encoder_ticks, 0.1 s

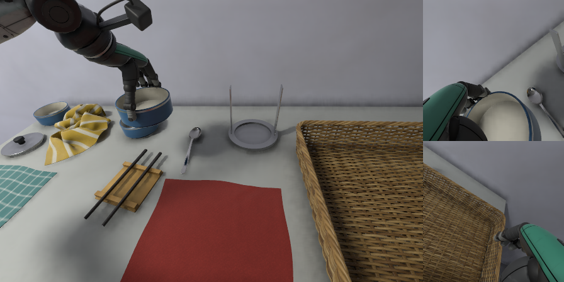R joints 126 100 -67 126 -83 94 -154, 391 -378 242, 0 0 -100, 100 1 0, 96, tips 15 -12 123, 21 106 124, 4 106 125, -13 107 122, -28 104 102. L joints -31 101 69 120 80 -82 51, 509 316 181, 0 1 -100, -98 -18 0, 96, tips 16 21 119, 22 -111 122, 4 -109 125, -12 -105 123, -28 -101 104. Torso joints 145. Base. Head 20 26. Camera 201 31 370, 70 31 -64, 33 -94 -9
3478,3184,1286,3477,1099,3116,297,96,15,-12,123,21,106,124,4,106,125,-13,107,122,-28,104,102,1691,3202,2838,3412,2954,1116,2623,96,16,21,119,22,-111,122,4,-109,125,-12,-105,123,-28,-101,104,145,0,0,2048,2275,2343

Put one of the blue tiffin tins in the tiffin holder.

3478,3185,1285,3476,1099,3115,295,96,15,-12,123,21,106,124,4,106,125,-13,107,122,-28,104,102,1692,3237,2839,3392,2963,1118,2636,96,11,6,122,20,-88,128,5,-95,127,-11,-99,124,-28,-101,104,145,0,0,2048,2275,2344
